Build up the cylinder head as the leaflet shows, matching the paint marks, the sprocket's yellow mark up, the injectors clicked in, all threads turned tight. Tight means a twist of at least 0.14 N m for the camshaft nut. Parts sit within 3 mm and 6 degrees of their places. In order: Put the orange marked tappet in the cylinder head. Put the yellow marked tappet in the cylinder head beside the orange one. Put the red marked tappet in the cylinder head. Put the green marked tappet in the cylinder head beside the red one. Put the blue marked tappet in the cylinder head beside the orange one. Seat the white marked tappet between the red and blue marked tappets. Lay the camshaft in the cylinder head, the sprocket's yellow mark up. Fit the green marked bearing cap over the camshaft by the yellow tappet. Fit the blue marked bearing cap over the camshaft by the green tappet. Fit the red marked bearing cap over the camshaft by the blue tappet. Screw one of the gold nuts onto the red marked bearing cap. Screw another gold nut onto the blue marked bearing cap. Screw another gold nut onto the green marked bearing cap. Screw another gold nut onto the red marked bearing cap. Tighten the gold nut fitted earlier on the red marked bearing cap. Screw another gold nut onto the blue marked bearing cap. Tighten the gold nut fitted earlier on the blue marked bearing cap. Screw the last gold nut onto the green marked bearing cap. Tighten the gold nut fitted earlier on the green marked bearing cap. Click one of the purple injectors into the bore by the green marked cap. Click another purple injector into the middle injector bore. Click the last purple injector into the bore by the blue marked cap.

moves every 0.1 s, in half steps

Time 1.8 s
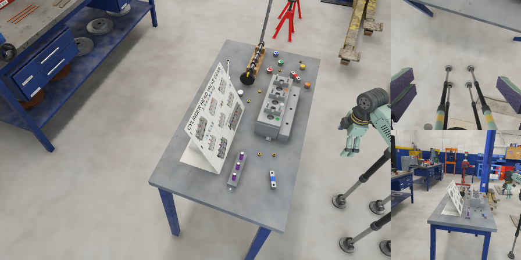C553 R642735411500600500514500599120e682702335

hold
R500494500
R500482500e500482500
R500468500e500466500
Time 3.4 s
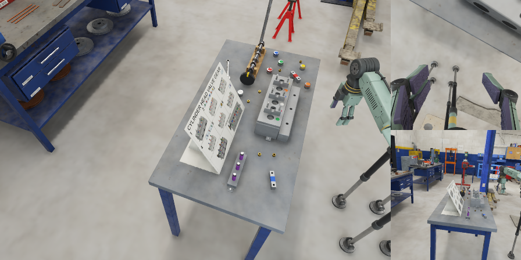C553 R643727444500600499489501599080e658685355

R507500625502474500462e393510614
R508500623502474500500e410508619
R506500623502474500500e428504623
R507504625501474502500e441502626
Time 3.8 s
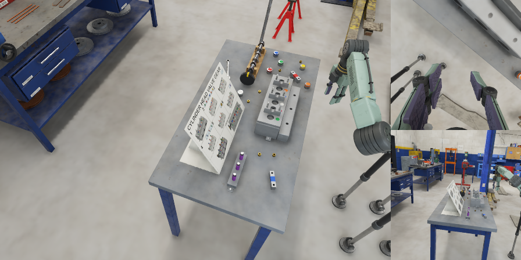C553 R645727471501600499470501595046e638685380

R507510625501474502500e449514628
R506518621502476500500e466510619
R504528620502476500500e472518617
R505538618502474500500e477528616
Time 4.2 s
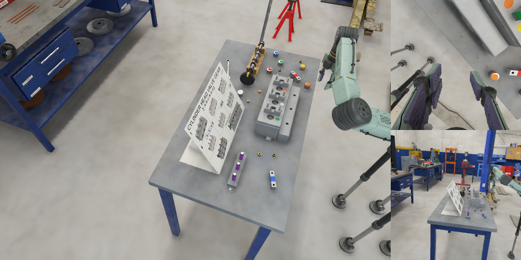C553 R646731497500600499453501588046e630687407

R504548614504476501500
R504560612504476501500
R503566608502478500500
R505570602502480500500
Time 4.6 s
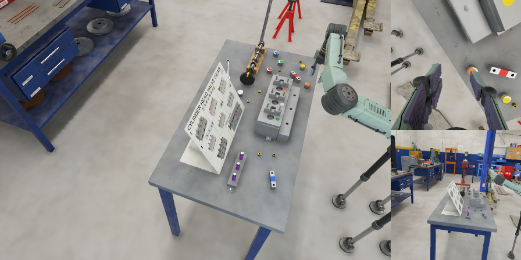C553 R647744520501600499439501579046e628693430

R503572593502480500500
R501562564501486502500e509524558
R501548539501492502500e505516530
R498526518
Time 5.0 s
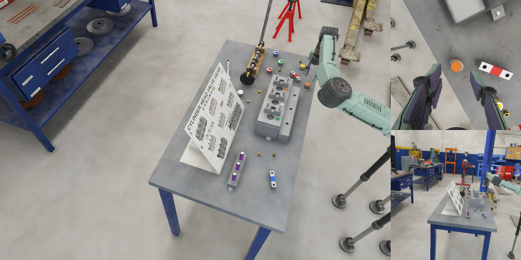C553 R648755532500600499432501573046e630698444

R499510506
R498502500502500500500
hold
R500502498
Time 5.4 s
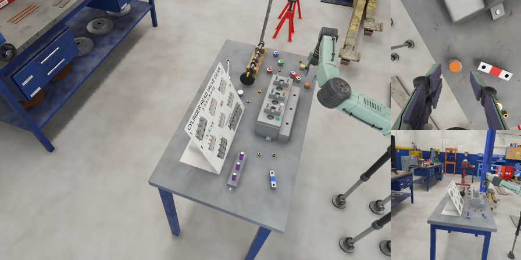C553 R647756533500600500432500573046e630699444

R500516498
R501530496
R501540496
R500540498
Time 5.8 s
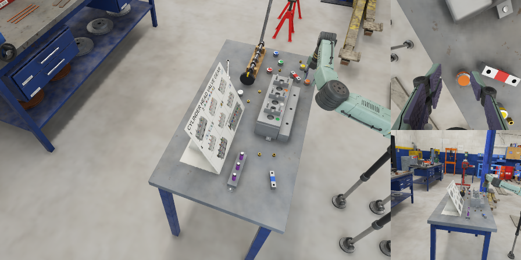C553 R648763532500600500432500573046e629701444

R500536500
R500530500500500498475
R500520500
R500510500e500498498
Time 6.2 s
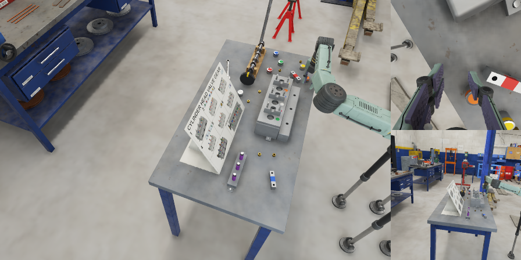C553 R648768532500600500432500573036e628705444

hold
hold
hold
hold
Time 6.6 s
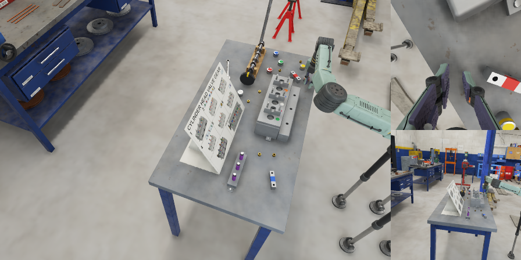C553 R648769532500600500432500573021e628704444

R500486500
R500470502500500500525
R503452515500496500500
R505442530500494500500
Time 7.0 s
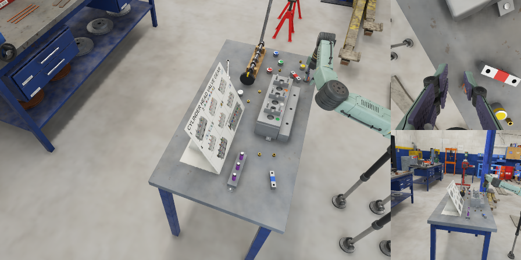C553 R648761534501600500430500572029e629702445

R509446547500492500500
R509460556500490500500e530482554
R508490545500490502500
R503510530
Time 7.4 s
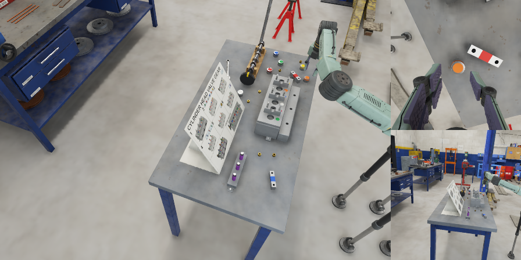C553 R650755543500600500426500568046e634699454

R501514513
hold
hold
hold
